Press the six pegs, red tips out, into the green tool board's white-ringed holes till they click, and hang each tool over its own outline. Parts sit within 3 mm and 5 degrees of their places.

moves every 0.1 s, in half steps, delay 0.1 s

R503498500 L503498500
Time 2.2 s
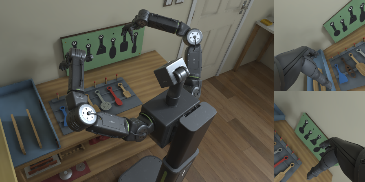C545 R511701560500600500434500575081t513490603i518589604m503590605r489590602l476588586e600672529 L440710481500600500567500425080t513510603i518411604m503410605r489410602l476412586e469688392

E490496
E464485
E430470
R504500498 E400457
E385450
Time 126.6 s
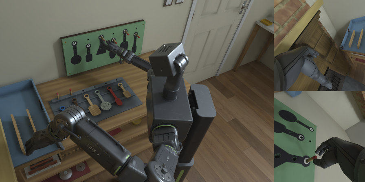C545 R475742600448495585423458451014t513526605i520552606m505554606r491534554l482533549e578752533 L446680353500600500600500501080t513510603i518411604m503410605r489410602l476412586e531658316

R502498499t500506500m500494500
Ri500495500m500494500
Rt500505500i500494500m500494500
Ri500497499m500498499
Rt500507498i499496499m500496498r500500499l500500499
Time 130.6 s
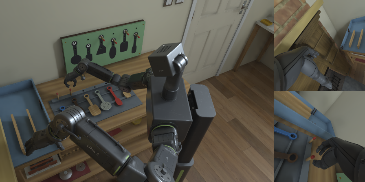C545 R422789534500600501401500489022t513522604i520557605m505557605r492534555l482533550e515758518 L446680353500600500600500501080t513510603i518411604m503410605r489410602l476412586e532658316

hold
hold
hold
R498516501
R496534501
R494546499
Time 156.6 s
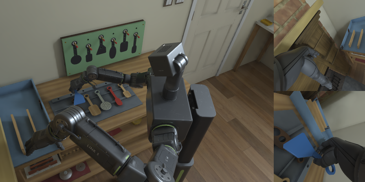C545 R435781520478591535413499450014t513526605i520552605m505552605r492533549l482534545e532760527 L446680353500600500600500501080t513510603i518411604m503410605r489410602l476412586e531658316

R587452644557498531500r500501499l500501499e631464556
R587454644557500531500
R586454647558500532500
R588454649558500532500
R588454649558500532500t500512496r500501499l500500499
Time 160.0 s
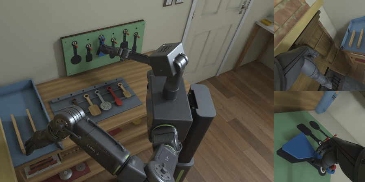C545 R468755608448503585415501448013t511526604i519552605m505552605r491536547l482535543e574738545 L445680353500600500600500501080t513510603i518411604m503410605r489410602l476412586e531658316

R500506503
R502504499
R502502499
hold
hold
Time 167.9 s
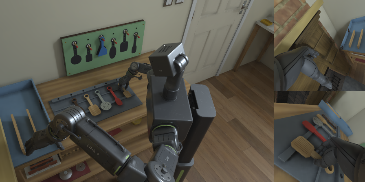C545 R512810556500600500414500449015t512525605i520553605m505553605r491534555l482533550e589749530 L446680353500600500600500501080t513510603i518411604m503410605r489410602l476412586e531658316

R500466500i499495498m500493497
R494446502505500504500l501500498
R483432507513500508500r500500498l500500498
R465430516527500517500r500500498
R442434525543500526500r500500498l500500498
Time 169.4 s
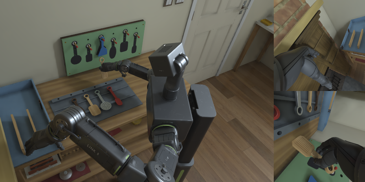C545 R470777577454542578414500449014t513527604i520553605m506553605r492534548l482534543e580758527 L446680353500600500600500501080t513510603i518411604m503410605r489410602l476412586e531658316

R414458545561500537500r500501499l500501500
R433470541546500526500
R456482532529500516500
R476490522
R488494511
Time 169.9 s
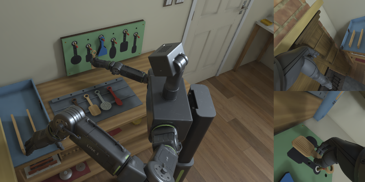C545 R455769586449502586414500449014t513527604i520553605m506553605r492535547l482535543e565762528 L445680353500600500600500501080t513510603i518411604m503410605r489410602l476412586e531658316

R496496505
R498498501
hold
hold
hold
R493492510503498498500
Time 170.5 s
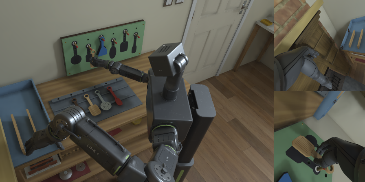C545 R454768587449501586414500449014t513527604i520553605m506553605r492535547l482535543e563761530 L446680353500600500600500501080t513510603i518411604m503410605r489410602l476412586e531658316

R482488520504496495500
R475488533
R472494543
R473496544
R478498541
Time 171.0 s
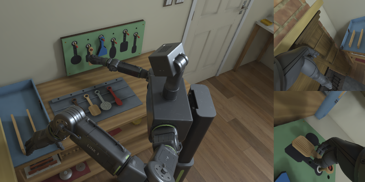C545 R449767593447500585415502447014t513527604i520553605m506553605r492535547l482535543e560756535 L446680353500600500600500501080t513510603i518411604m503410605r489410602l476412586e531658316

R487500527
R496504515
R501504504
R502504499
hold
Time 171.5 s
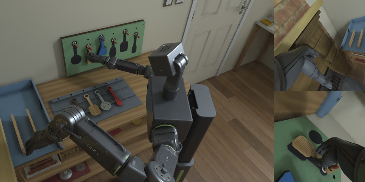C545 R447768597447500585415503447014t513527604i520553605m506553605r492535547l482535543e555751540 L446680353500600500600500501080t513510603i518411604m503410605r489410602l476412586e531658316

hold
R502500499
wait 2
Rt501509498i500496499m499495499r500501500
R503498500t500503500i500499500m500498500r500501500
Rt500499500i500501500m500501500r500499500
Ri500501500r500499500
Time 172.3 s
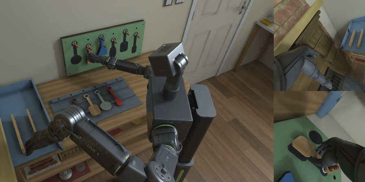C545 R447768597447500585415503447014t512526605i520553605m505553606r492536547l482535543e555751540 L446680353500600500600500501080t513510603i518411604m503410605r489410602l476412586e531658316

Rt500499500i500502500m500502500
Rt500498500i500503500m500503500
Rt500494500i500506500m500506500r500500501l500499501
Ri500504500r500498502l501498502
Rr500499505l500499504
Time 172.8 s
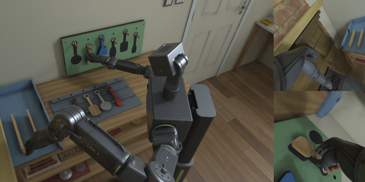C545 R447768597447501585415503447022t512523605i520557605m505557606r492535547l482535543e555751540 L446680353500600500600500501080t513510603i518411604m503410605r489410602l476412586e531658316

Ri500501500r500499504l500499503
hold
R506498491r500500502l500500501
R518498470500498500500l500500501
R532500442496498498500r500500502l500500501
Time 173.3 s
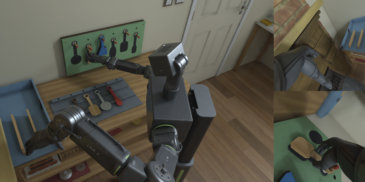C545 R447768597447500585415503447029t512519605i520560605m505560606r492533552l482533547e555751539 L446680353500600500600500501080t513510603i518411604m503410605r489410602l476412586e531658316

R551504407488500494500r500500503l501500503
R563510383475500486500e569578408
R567520370458502476500e561574400
R561526372444502467500e541556414
R551534382435502461500e521536440
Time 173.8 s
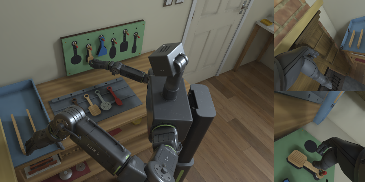C545 R456771579448515584415502447029t512519605i520560605m505560606r492533556l483533550e567763526 L446680353500600500600500501080t513510603i518411604m503410605r489410602l476412586e531658316

R541538396431502459500e505520466
R534542404428500458500e495508489
R532542408428500458500
R531544409427502457500
R530542409427502457500
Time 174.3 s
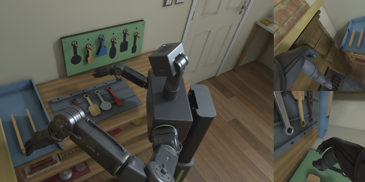C545 R465780556460565565415501447029t512519605i520560605m505560606r492534556l483533550e569768518 L446680353500600500600500501080t513510603i518411604m503410605r489410602l476412586e531658316

R528544408428502455500e486476542
R527544411428500455500e495456565
R527546414430500457500e499440580
R527546424435500461500e494442571
R521544443451502469500e491462546
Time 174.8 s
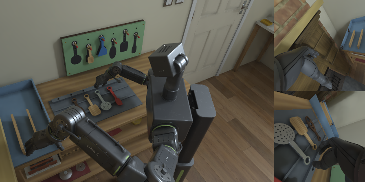C545 R471791537485596524415500448029t512519605i520560605m505560606r492534556l483533550e567763526 L446680353500600500600500501080t513510603i518411604m503410605r489410602l476412586e531658316

R513538463465502479500
R508528480
R505516489
R504508495
hold
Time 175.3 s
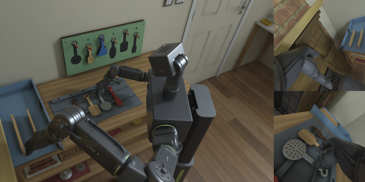C545 R474798528500600500414500448029t512519605i520560605m505560606r492534556l483533550e566759532 L445680353500600500600500501080t513510603i518411604m503410605r489410602l476412586e531658316

hold
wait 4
R501500502
hold
hold
hold
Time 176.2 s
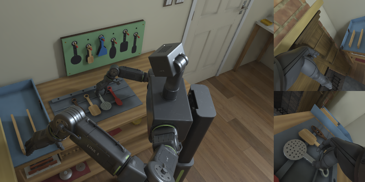C545 R474799528500600500414500448029t512519605i520560605m505560606r492534556l483533550e566759532 L446680353500600500600500501080t513510603i518411604m503410605r489410602l476412586e531658316

R502512499
R502528499
R502542499
R502546499
R503546498500502500500
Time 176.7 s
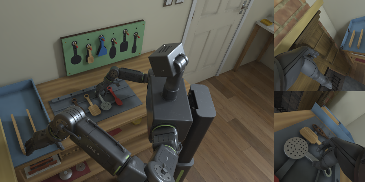C545 R474803528500600500414500448029t512519605i520560605m505560606r492534556l483533550e566760531 L446680353500600500600500501080t513510603i518411604m503410605r489410602l476412586e531658316

R502540499t500504500i500498500m500496500
R502528499t500506500i500496500m500494500
Ri500496500
Rt500505500i500496501m500494500
R502500499t500505500i500496500m500494500
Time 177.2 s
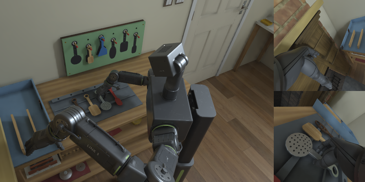C545 R474810528500600500414500449019t512524605i520556605m505555606r492534556l483533550e566762528 L446680353500600500600500501080t513510603i518411604m503410605r489410602l476412586e531658316

Rt500505500i500495500m500494500
Rt500500499i500493499m500500499
Rt500500499
Rt501508498i499499499m500495498r500500499
R501488502t501514497i499498499m499493498r500500498l500500498
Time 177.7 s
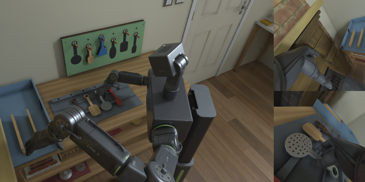C545 R474810527500600500414500449016t512523605i520551605m506553605r492534556l483533550e566762528 L446680353500600500600500501080t513510603i518411604m503410605r489410602l476412586e531658316

R501468502t502518495i499497498m499492497r500500497
R496446505505500504500t501516496i499495499m499492497l500500498
R489432513513500508500t501514496i499494498m500491497r500500497l500500498
R476426525526500516500i499493498
R460426541543500526500r500500498l500500498
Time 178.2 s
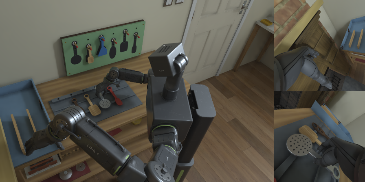C545 R473802529498600504414500449013t513526605i520553605m505552606r492533552l482533547e566760530 L446680353500600500600500501080t513510603i518411604m503410605r489410602l476412586e531658316

R447426556557498535500r500500498
R436428566566498541500e488498504
R433428571570500543500i499494498m499491496r499500498l500501498
R432430574573500543500
R431430575574500545500
